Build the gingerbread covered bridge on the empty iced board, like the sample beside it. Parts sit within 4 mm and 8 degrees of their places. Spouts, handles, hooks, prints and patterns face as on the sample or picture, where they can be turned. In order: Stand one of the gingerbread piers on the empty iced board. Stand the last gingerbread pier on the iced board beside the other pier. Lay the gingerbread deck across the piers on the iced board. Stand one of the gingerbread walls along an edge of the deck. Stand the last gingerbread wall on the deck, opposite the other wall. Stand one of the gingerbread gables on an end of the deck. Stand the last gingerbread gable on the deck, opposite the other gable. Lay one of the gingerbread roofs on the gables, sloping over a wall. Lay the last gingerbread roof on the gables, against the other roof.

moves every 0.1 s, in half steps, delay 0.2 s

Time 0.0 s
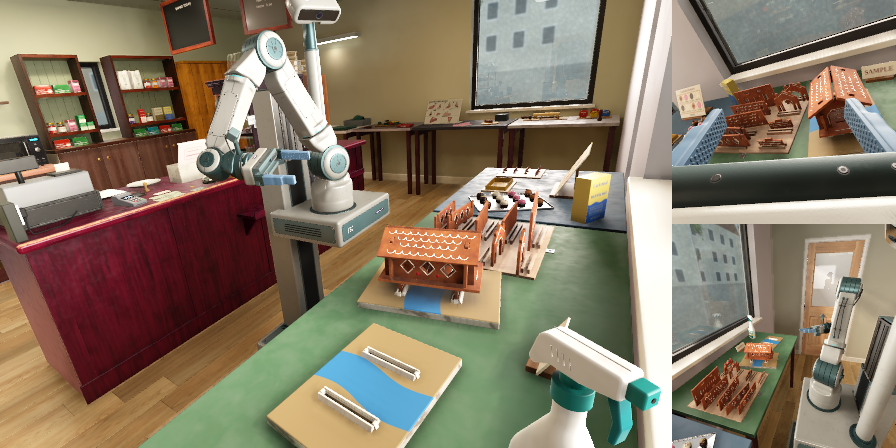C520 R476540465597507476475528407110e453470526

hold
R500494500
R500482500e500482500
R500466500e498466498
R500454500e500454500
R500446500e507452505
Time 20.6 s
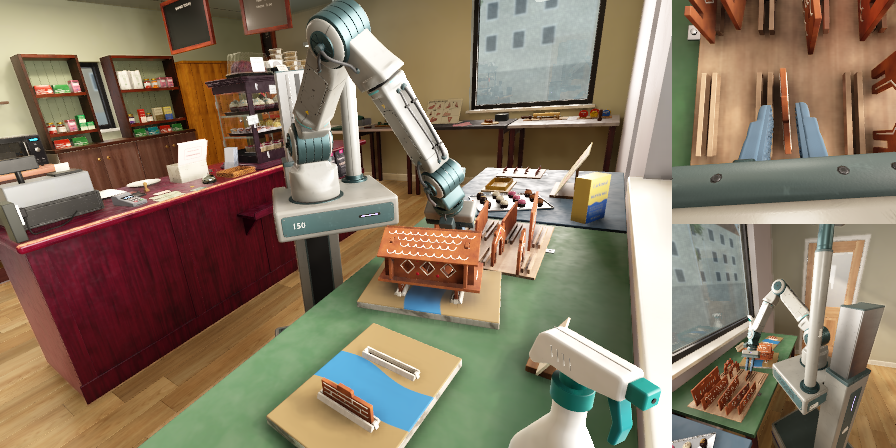C520 R571596468529582549586500448020e504474440

R501510504
R500506502500500500486
hold
R502502500
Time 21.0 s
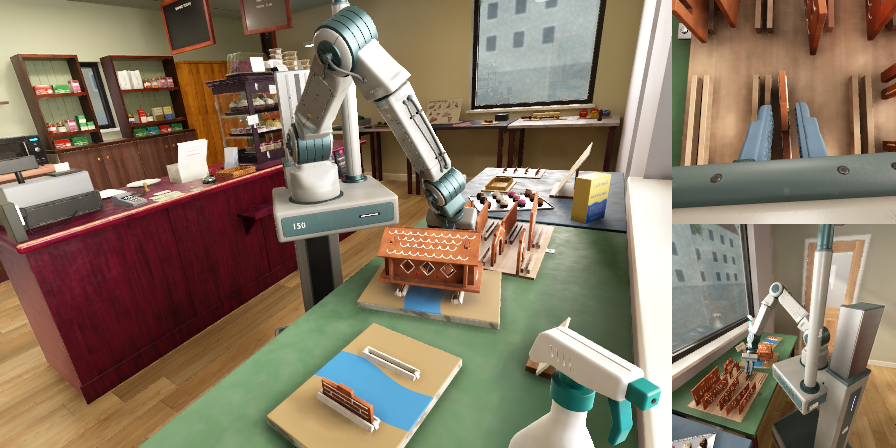C520 R572601470530582549586500448020e507478437

hold
hold
R500500500500500500497
hold
hold
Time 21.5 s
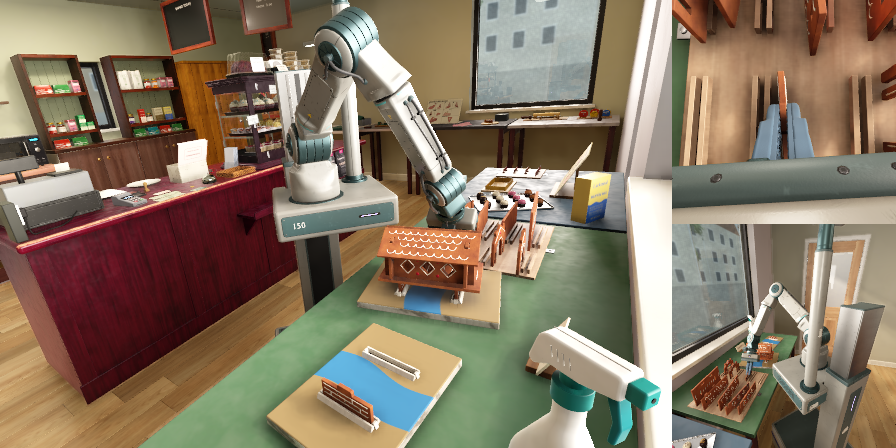C520 R572601470530582550586500448005e507479437

R500500500500500500508
hold
hold
R500484500
R500464500
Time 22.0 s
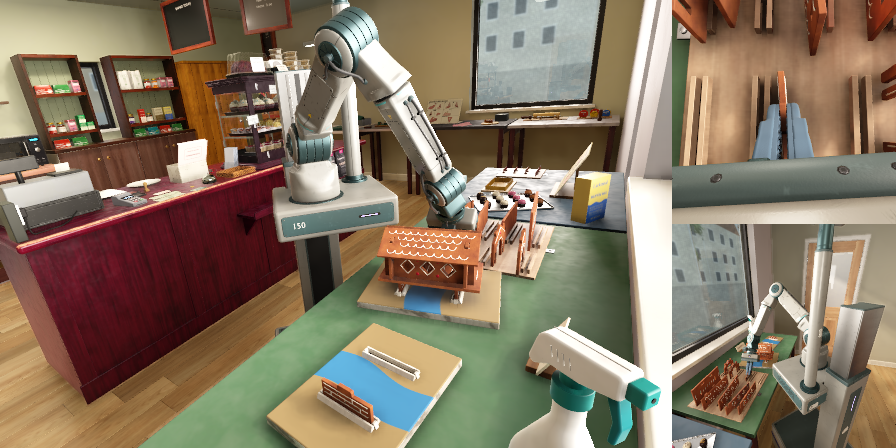C520 R572601470530582550586500448005e507479437

R498434502
R498410498e466432546
R491396487500506500500e450424553
R484394471500516500500
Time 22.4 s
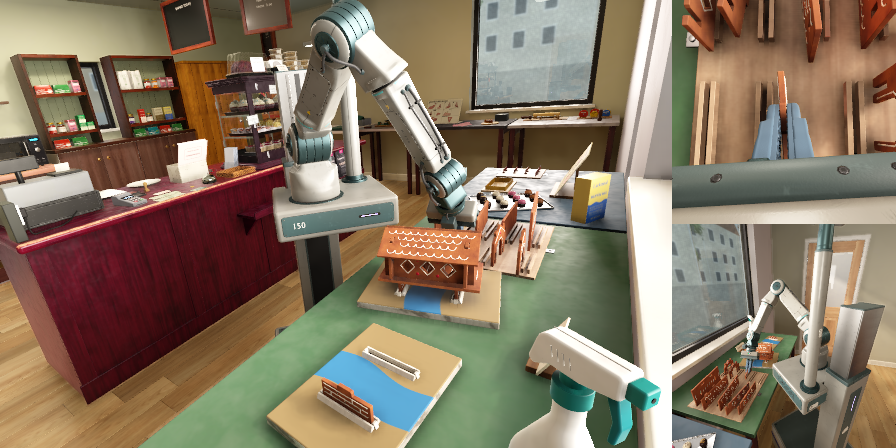C520 R572594470530582549586500448005e505473441

R473404448500526500500
R463416430500534500500
R457430419502538500500
R457440417502540500500
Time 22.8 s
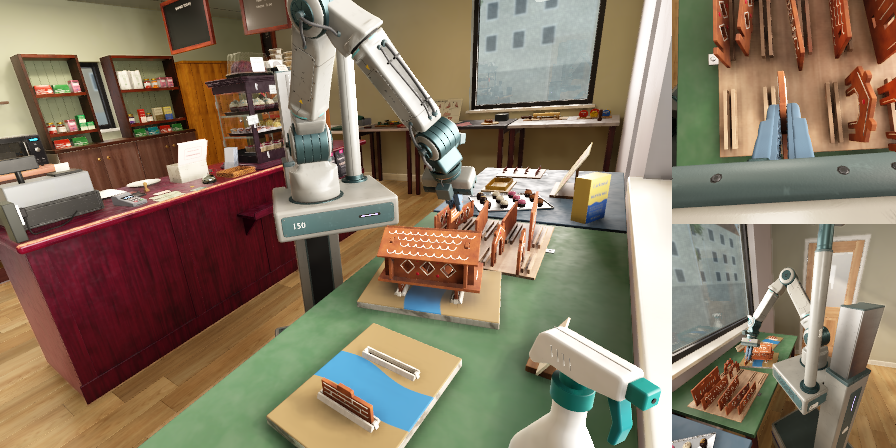C520 R569573464535582545580500440005e494457453

R456454415500542500500
R456464415500542500500
R454474415500540500500
R454482413500540500500
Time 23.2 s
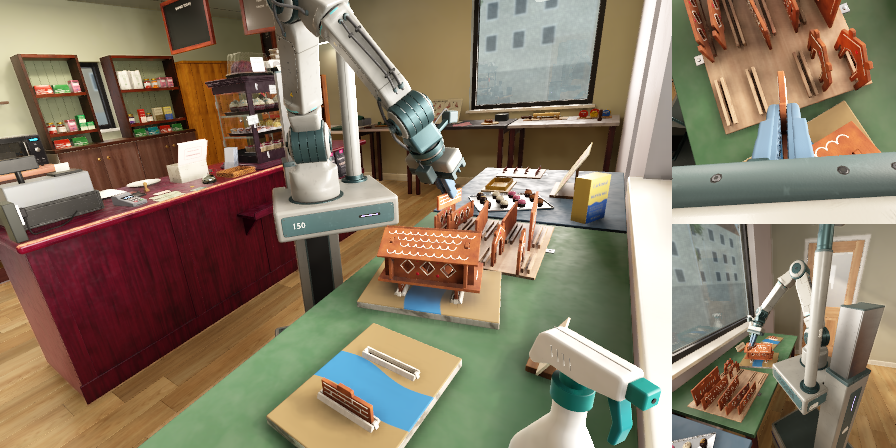C520 R560560447546582534560500420005e483449463

R456488415498540500500
R456490415498542500500
R454494415498542500500
R452500414500540500500e476506493
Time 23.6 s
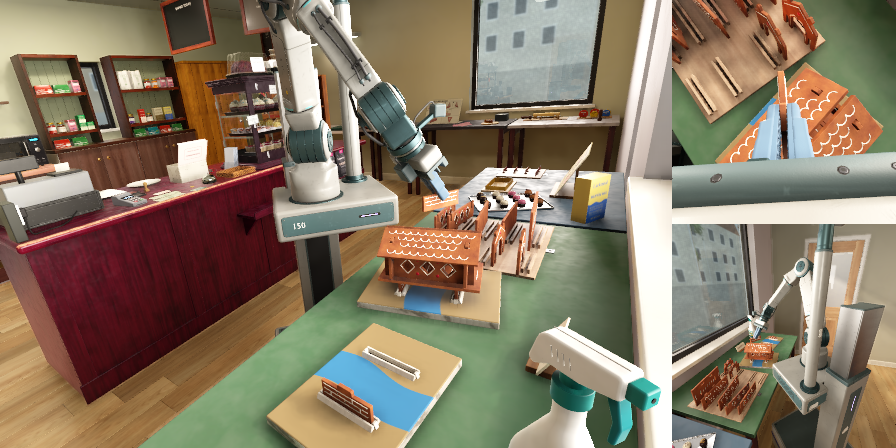C520 R550555430554582520534500406005e477447467

R452506412500540500500e476510484
R452510414500540500500
R452516416498542500500
R452524416498542500500
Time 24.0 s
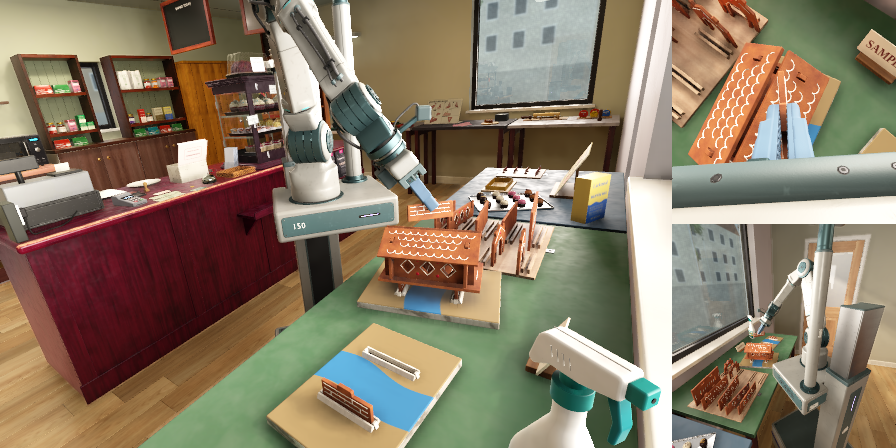C520 R540555412558582503506500400005e473448466

R450532414500542500500
R450544414500540500500
R452558416498540500500
R453572420498538500500
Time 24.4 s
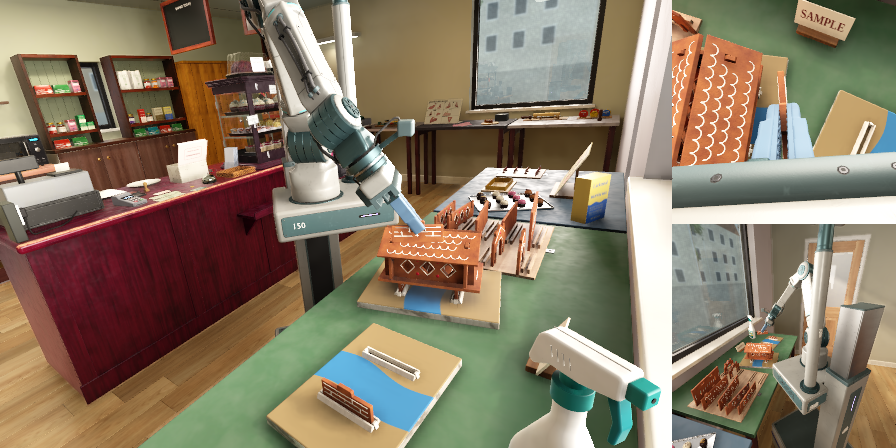C520 R530560394556582486476500403005e470451460

R454582426500536500500
R457588429500534500500
R463590436498532500500
R467588446498528500500
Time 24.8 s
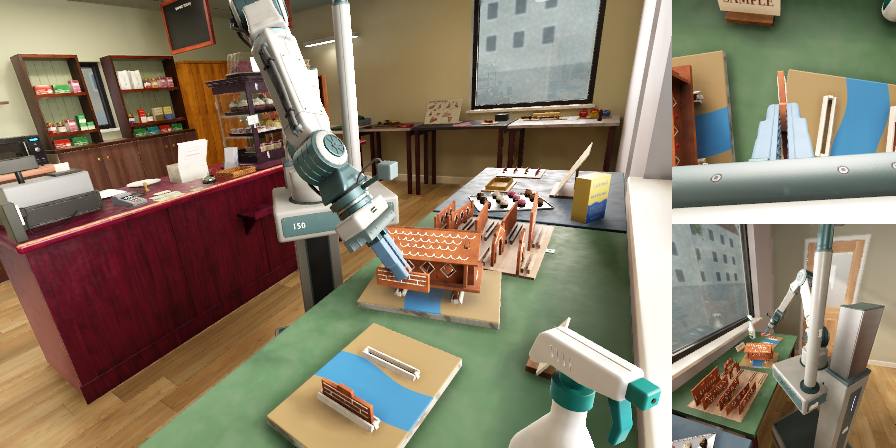C520 R520574378550582472451500413005e466461448

R477572466498518500500
R491550484500508500500
R497524495
hold
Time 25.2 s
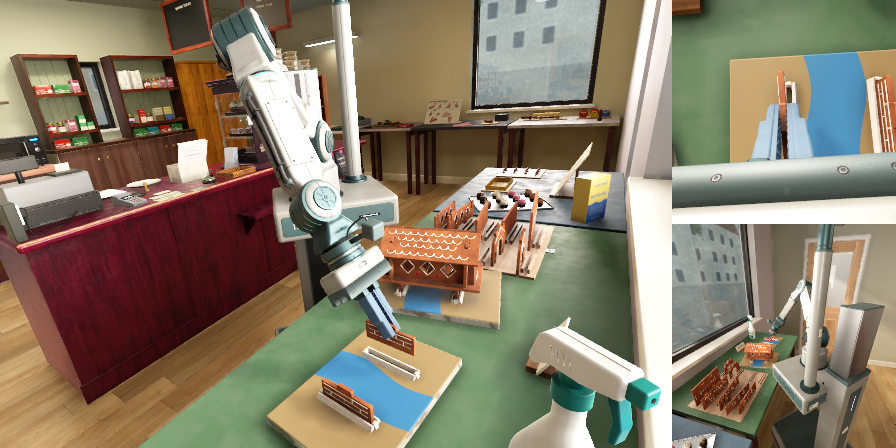C520 R513592367544582462435500424005e459476437

hold
hold
R502500500
hold
R500506502
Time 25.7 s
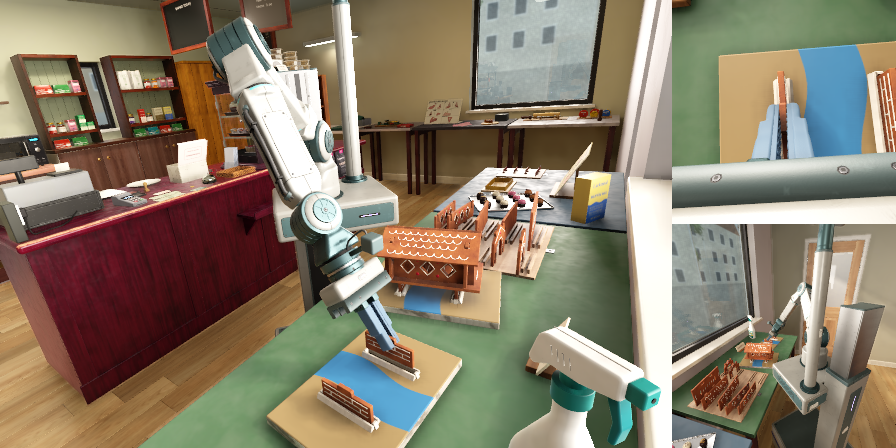C520 R513595366543582462435500424005e458478435

R500510502
R500512502
R500512500
R500512500
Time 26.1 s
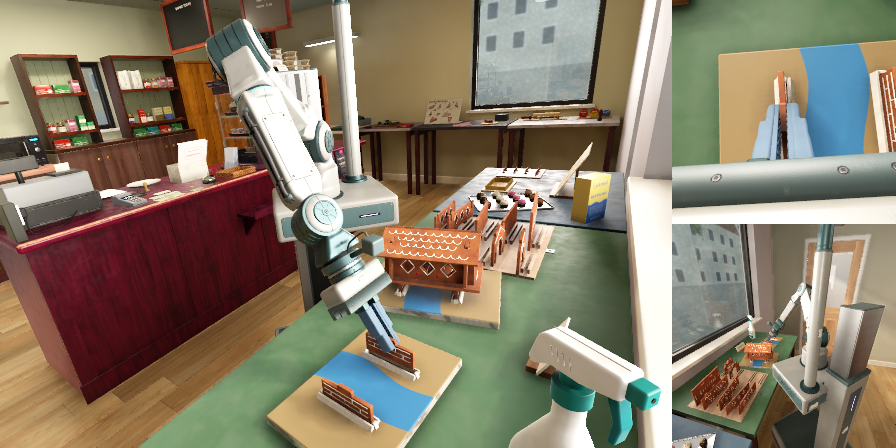C520 R513596366543582462435500424005e457479434

R500512500
hold
hold
hold
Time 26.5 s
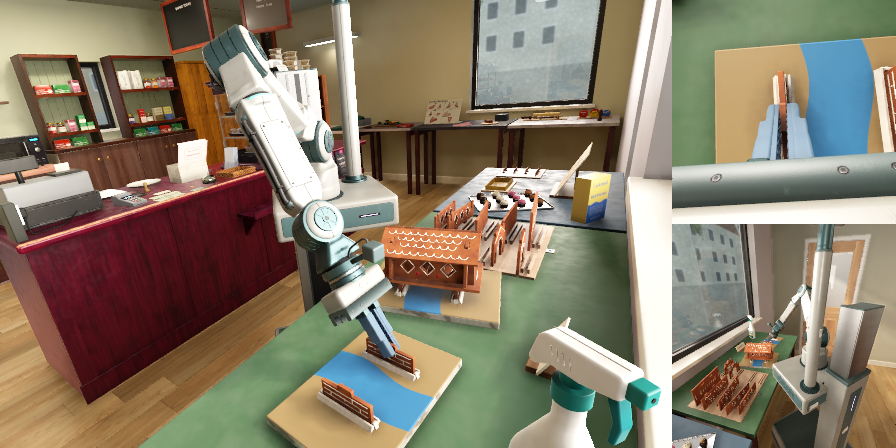C520 R513598366543582462435500424005e456482433

R500500500500500500515
hold
hold
hold
R500498500
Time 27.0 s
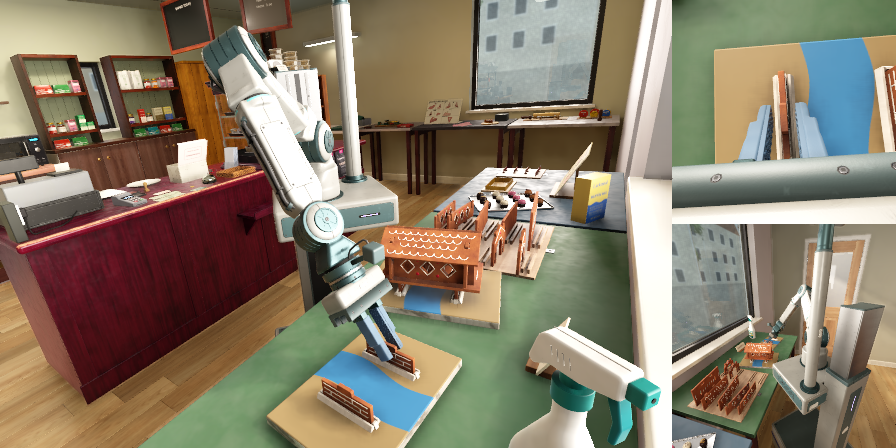C520 R513598366543582462435499424020e456482433

R496482503
R495462505
R498434511
R506416519500496500500
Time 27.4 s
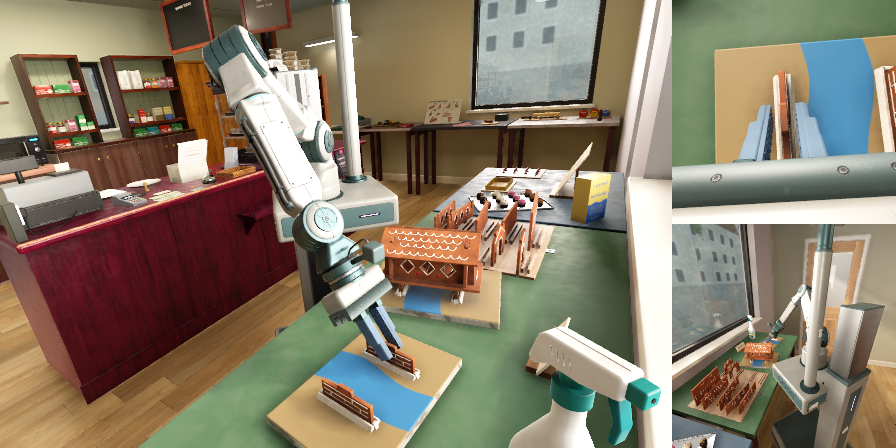C520 R513597366543582462435500424020e456481434

R530414537500486500500
R554422556500476500500e537436550
R571432567502472500500e534444548
R572434571502470500500e537450550
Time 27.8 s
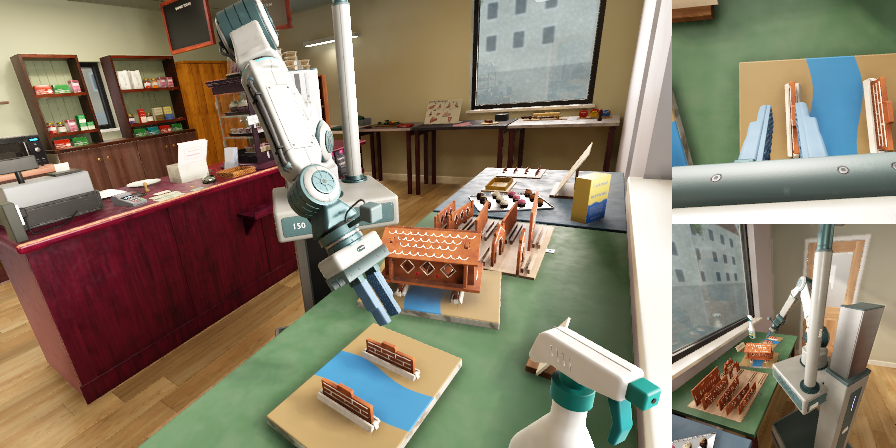C520 R515582370545581463438499422020e463467443

R574440575500470500500e541454549
R577444576500468500500
R581452577500466500500
R581462579502466500500
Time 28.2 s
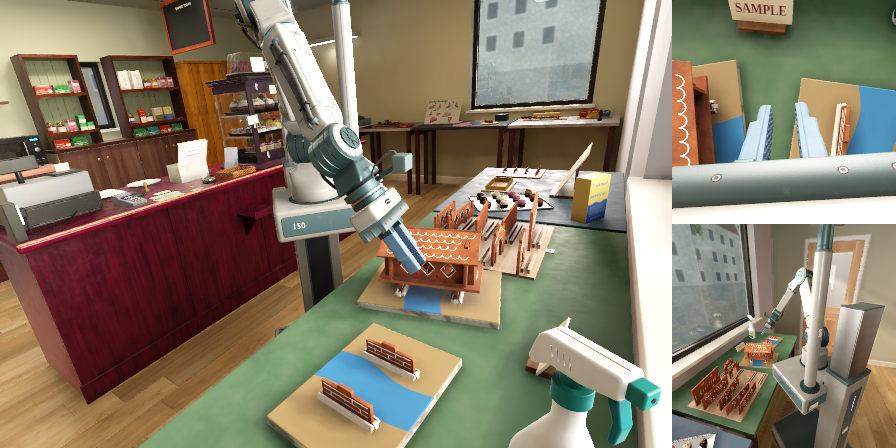C520 R530568385551582474455500411020e470456453

R584470583502466498500
R582474583500466498500
R583480585500464500500
R585486587500464500500
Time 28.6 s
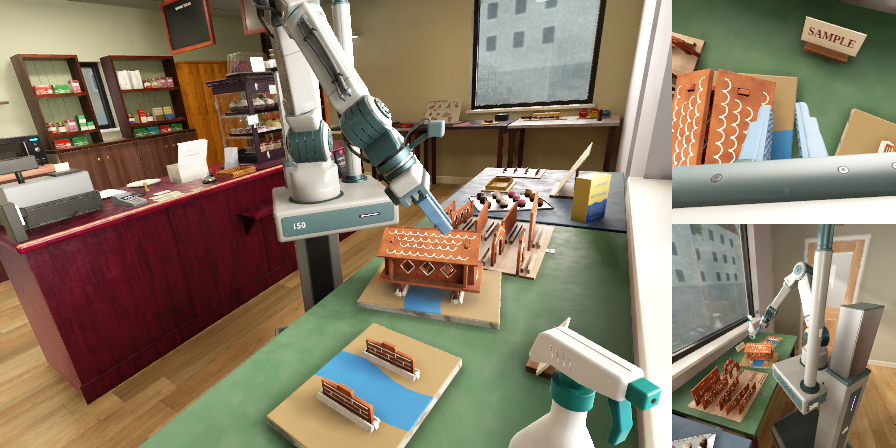C520 R547560401556581487477500403020e478450461

R587492586502464500500
R585494585502464500500
R583496585500464500500
R583498585500464500500
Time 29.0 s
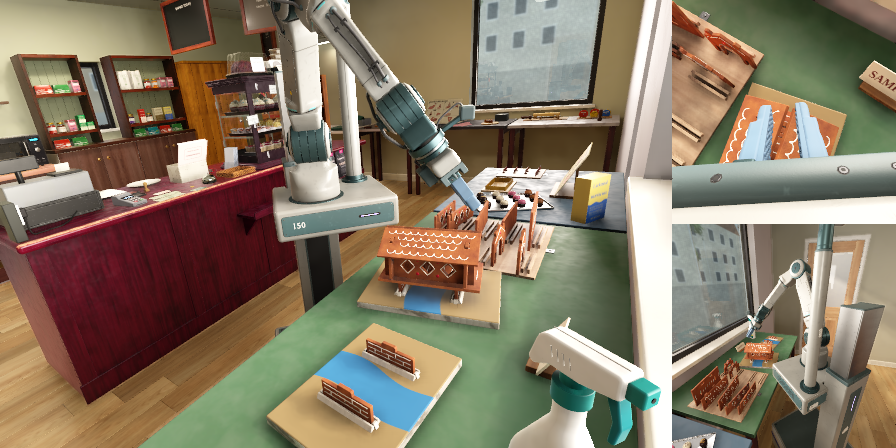C520 R564557419558581501503500400020e485449464

R583502585500464500500e540514488
R583504585500464500500
R583506585500466498500
R583506585500466498500
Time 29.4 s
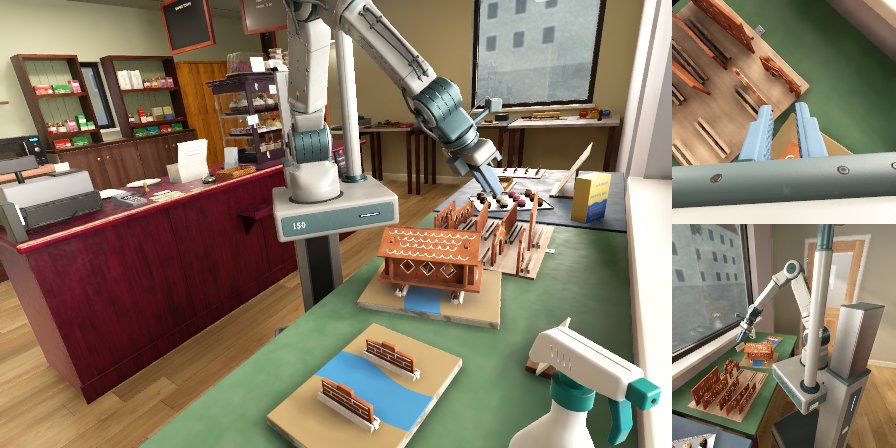C520 R582556437555582516528500404020e493450463

R580510584502464500500
R580514584500464500500
R580518584500464500500
R580522584500466500500
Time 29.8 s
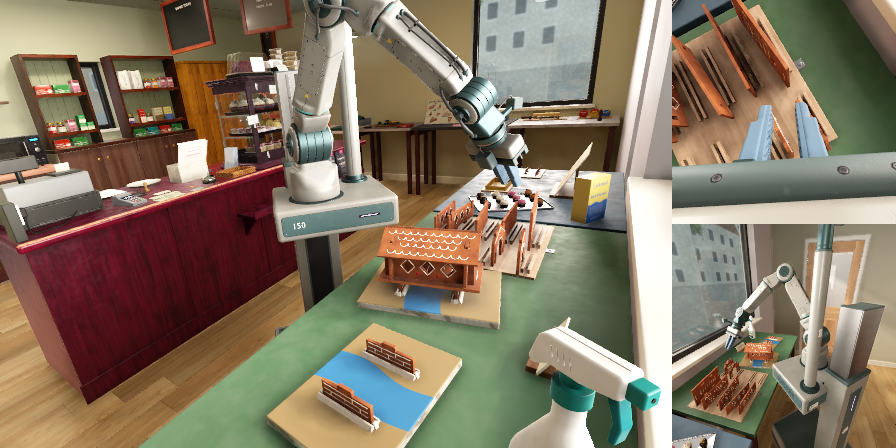C520 R599558455550581530552500414020e505455461

R578528582500466500500
R576532581500466500500
R575536577500468498500
R567538570500470498500
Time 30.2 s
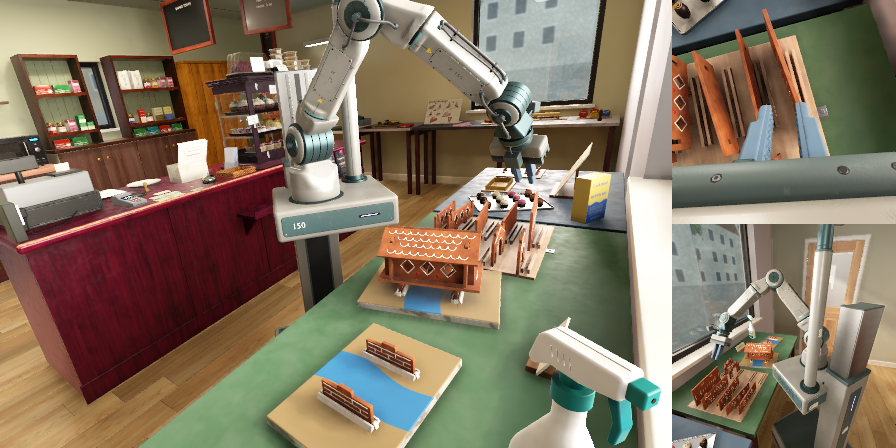C520 R615563472540582541571500430020e521463460

R549540551500478500500
R528536529500486500500
R510522510
hold
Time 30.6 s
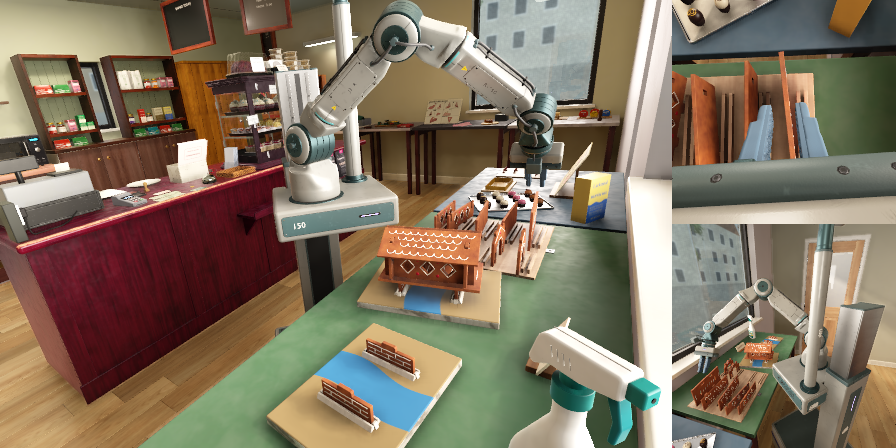C520 R629570486531582549584500446020e537474462

hold
hold
hold
hold
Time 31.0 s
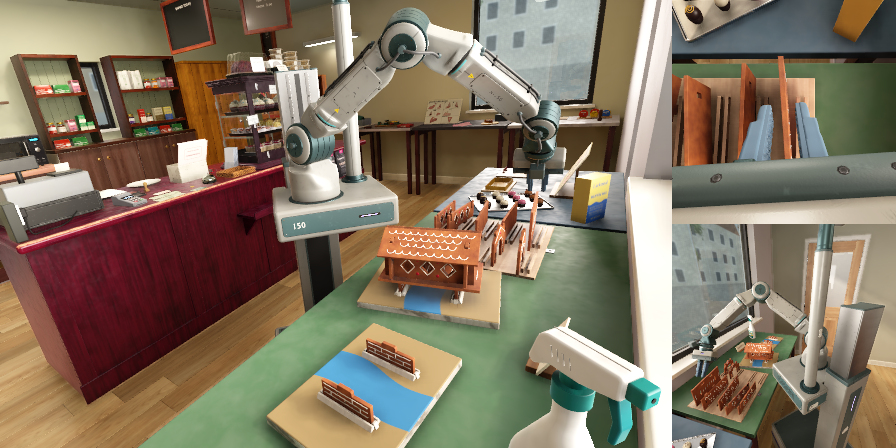C520 R630573487530582549586500449020e540477462

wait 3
R498510498
R495522497
R495538495
R497548495
R497542496
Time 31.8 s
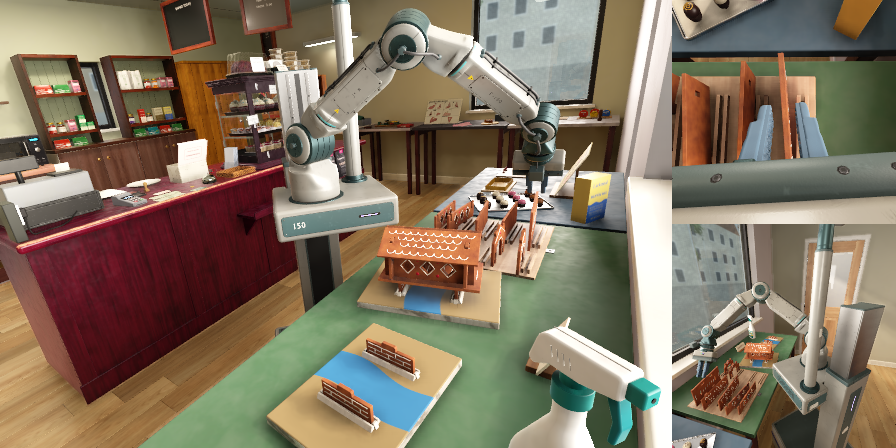C520 R630575487530582549586500448020e540478461

R497528496
R498514498
R500508498500500498486
Re498506492
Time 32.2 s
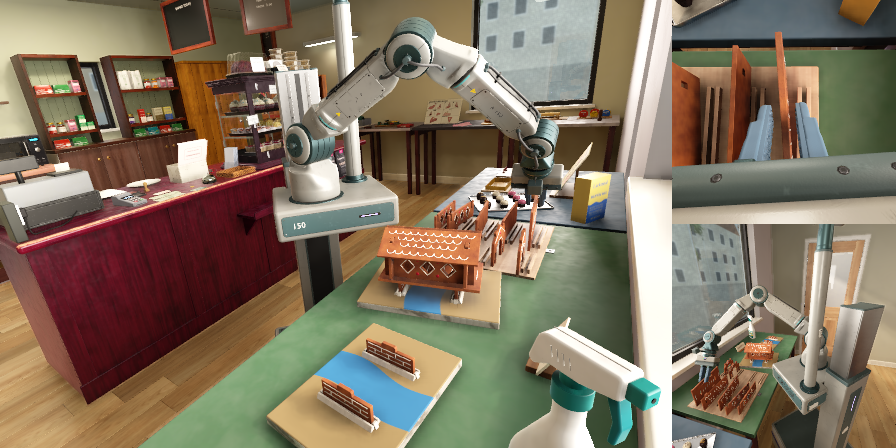C520 R629583486530582549586500448020e542482459

R500502500
hold
hold
R500502500500500500497
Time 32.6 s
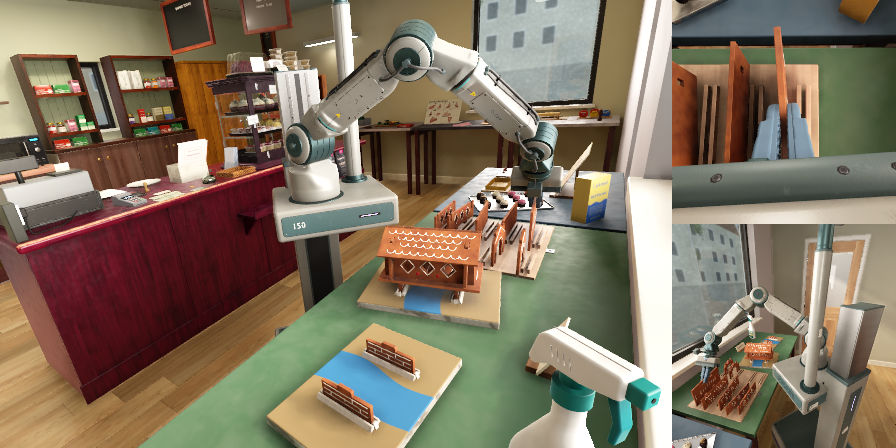C520 R629584486531581549586499448006e542483458

hold
hold
R500486500500500500507
R500466500
R498434500
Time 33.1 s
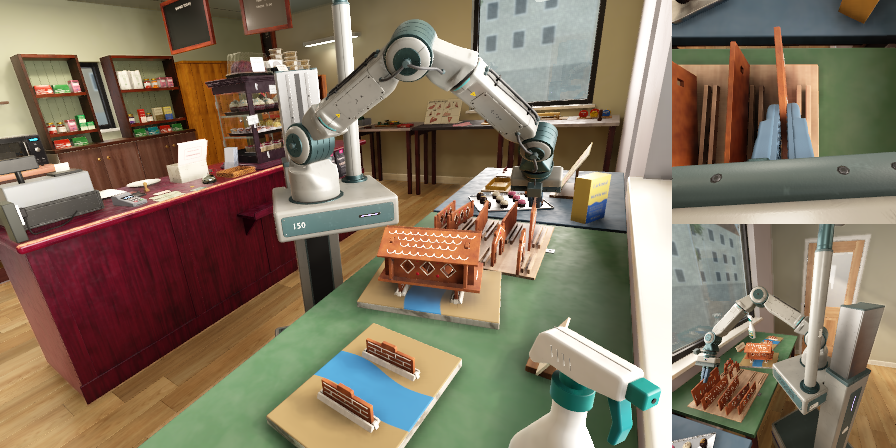C520 R629584486531581549586499448005e542483458

R495412497
R487400486499500496500
R474402475498502490500
R452418455499504484500
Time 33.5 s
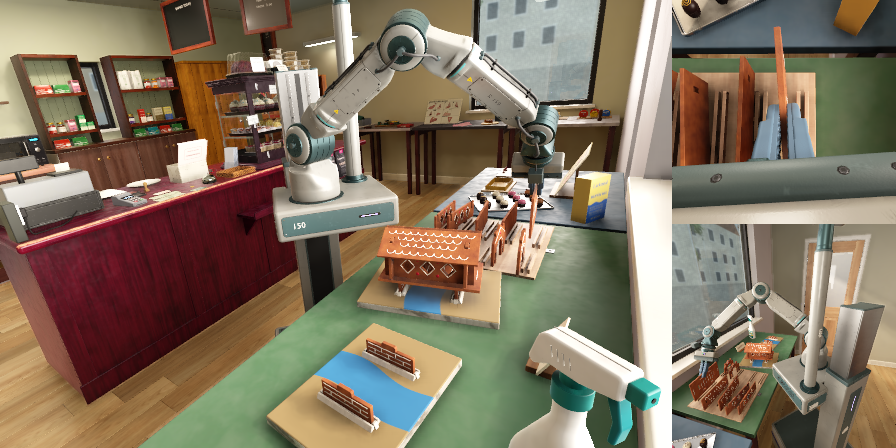C520 R629573486531581549586499449006e538476461

R435436440498504478500
R426448429497506474500e391460465
R426454429495506475500e387468466
R424460428495506475500e388476470
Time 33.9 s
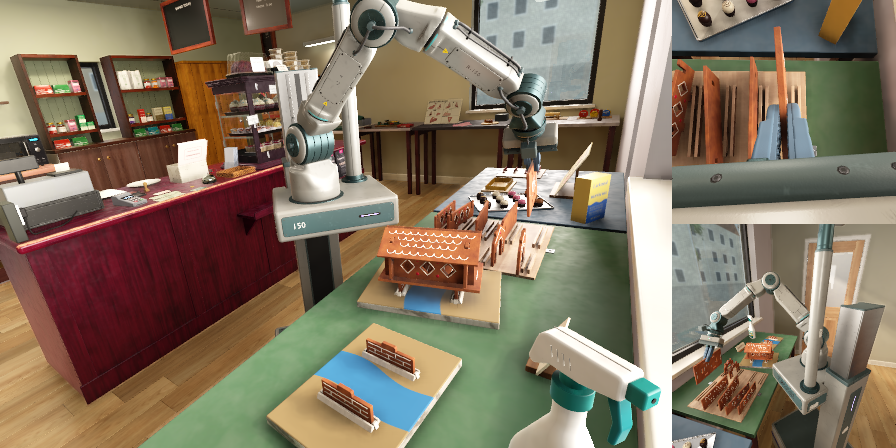C520 R620556478540578547584489447006e522464460

R422466426492506473500
R419472425492506473500
R419478423491506473500
R419484421491506473500
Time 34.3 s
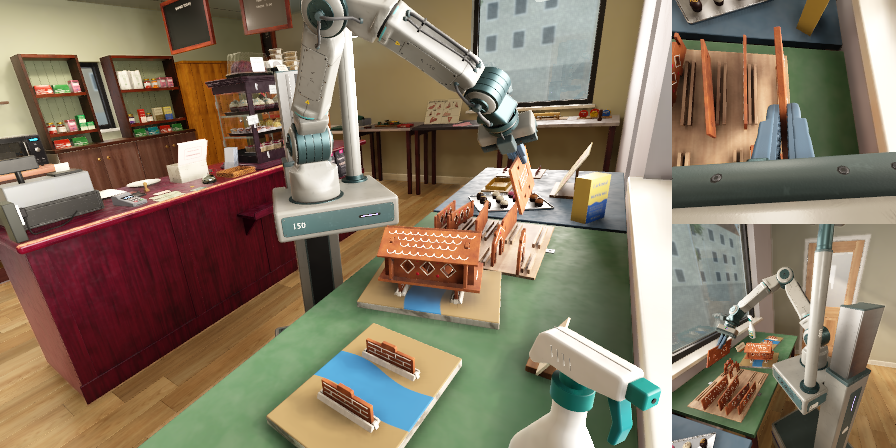C520 R605548462557571541577471444006e499458453

R419488421489506474500
R417490421489506474500
R417492423487506474500e379544476
R417496421487506474500e380552480
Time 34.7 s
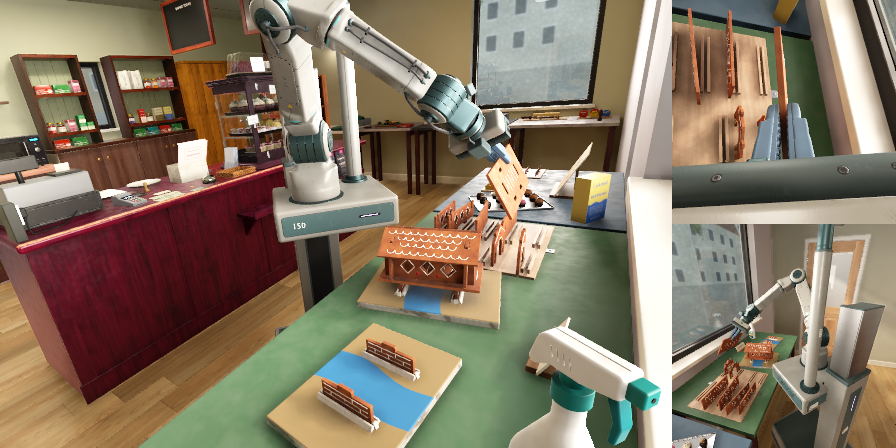C520 R588544446571562533568453443006e475460448

R419498421485506477500e385558485
R419500423485506477500e390562492
R417502423483506477500
R415506421483506477500
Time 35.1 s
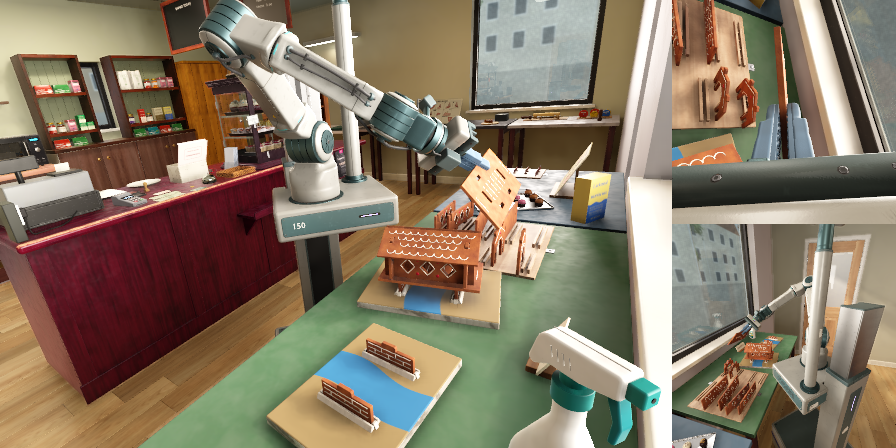C520 R571543430583551524555436446006e451470444

R417508421481506477500
R419514423482506479500
R419520423480508480500
R419526425480508480500
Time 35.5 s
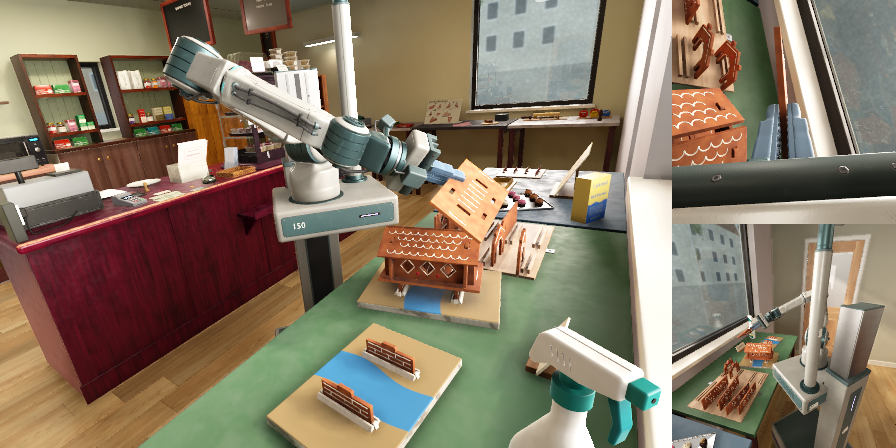C520 R553544414591539515541422453006e430484444

R420532426480506482500
R422538428480506484500
R425546430480506484500
R427554433481506486500
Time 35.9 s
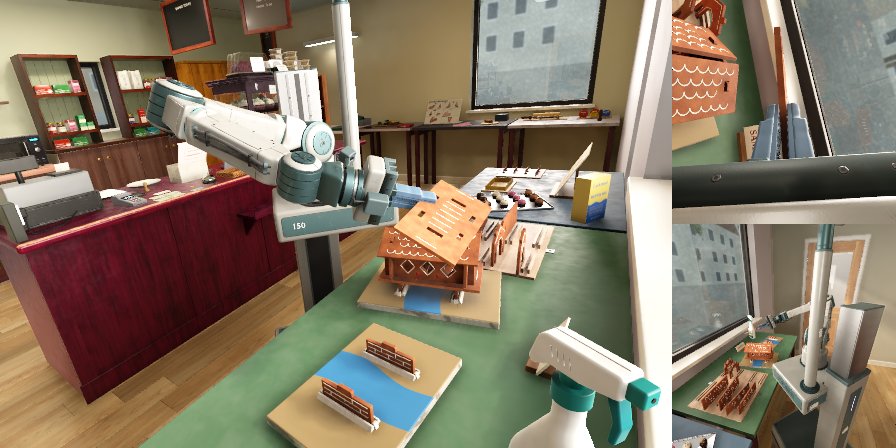C520 R536549398596528505528411464006e416501446

R430562437481506486500
R435568440481506487500
R437572443482504489500
R438576445482504491500e500594500
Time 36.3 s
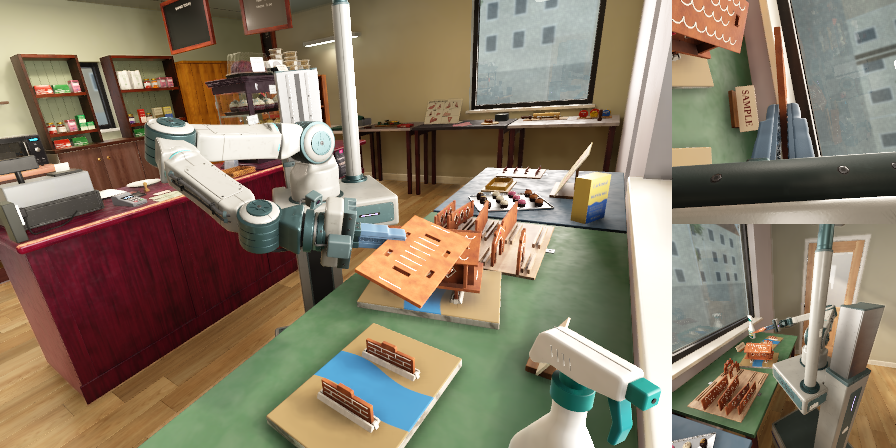C520 R521560384598517498516404476006e409520448

R440578447482506489500e504598501
R445578448482506491500e512588498
R452576457484504493500
R470558471489502496500
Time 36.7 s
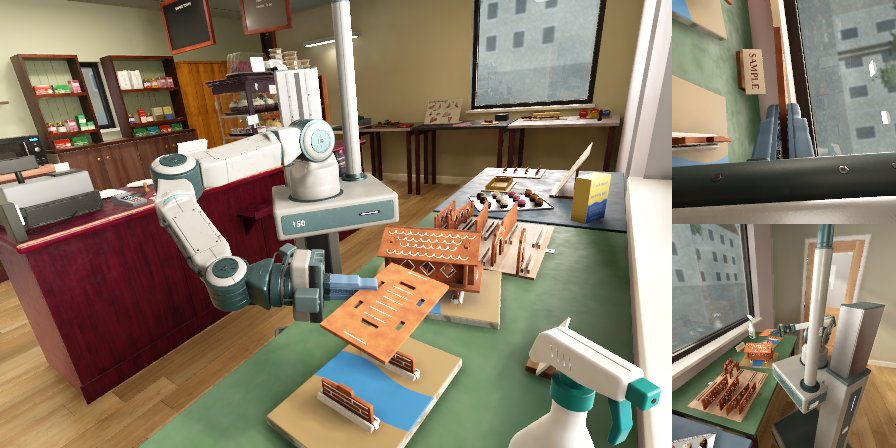C520 R507575373599509493508401488006e408539448

R485546487
R495524495
hold
hold
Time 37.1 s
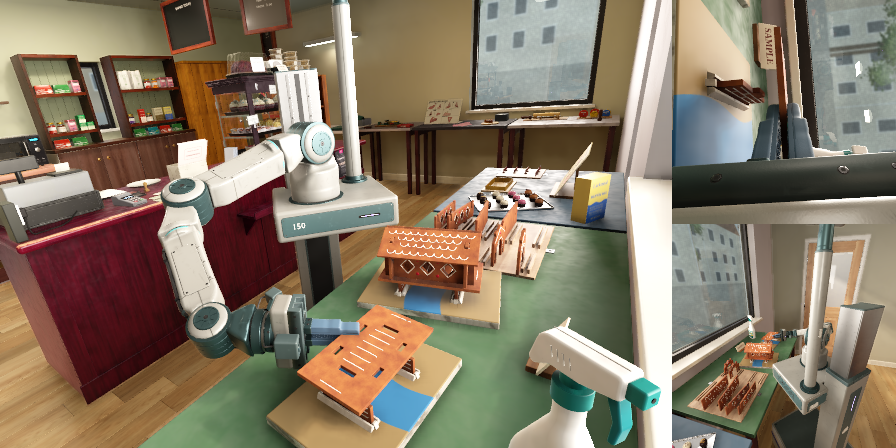C520 R500589366599506491505400496006e412551447

hold
hold
R500504500500502498500
R498510500
